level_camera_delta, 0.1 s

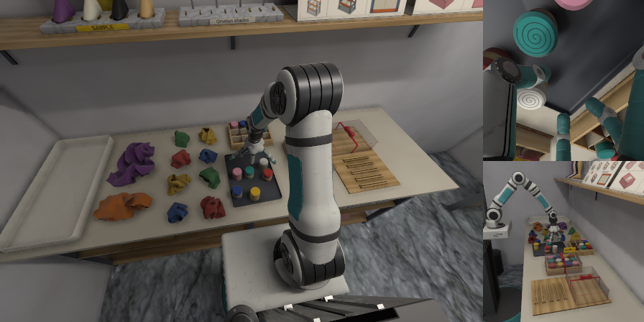R 62 746 578, 2 99 11, 12 -11 99, 58, tips 0 -37 146, 113 -37 129, 22 30 147, -22 30 146, -112 -36 130. Base. Camera 853, 0 81 59, 100 0 0

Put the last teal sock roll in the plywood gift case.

R486504453500506500499t500500501i500500500m500500500r500500500l500500500 B500500500
